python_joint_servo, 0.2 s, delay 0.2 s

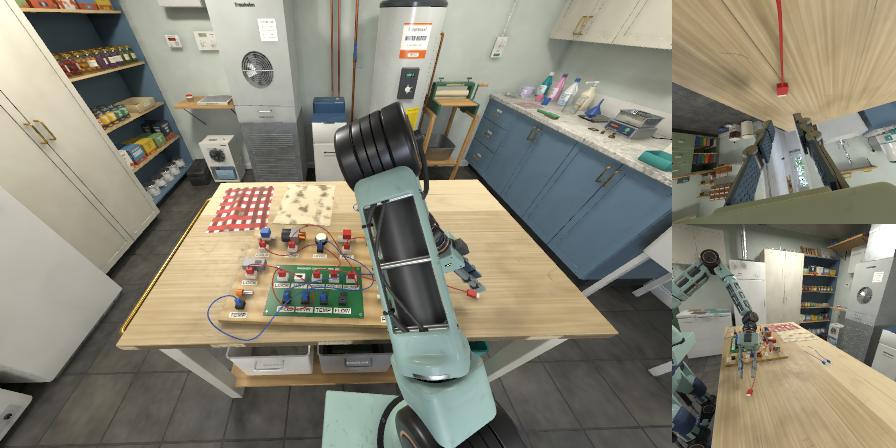R joints -27 44 -40 119 -41 36 129, 411 -255 92, -13 -75 -65, 99 -15 -1, 36. Torso joints 410. Base. Camera 3 140 672, 73 5 -68, 6 -100 0
arm.servo_j([-0.477, 0.767, -0.702, 2.079, -0.715, 0.634, 2.254])
arm.gripper.move(0.036)
torso.move(0.410)
base.move(0.000, 0.000, 0.000)

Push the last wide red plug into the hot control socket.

arm.servo_j([-0.478, 0.813, -0.706, 2.082, -0.718, 0.590, 2.290])
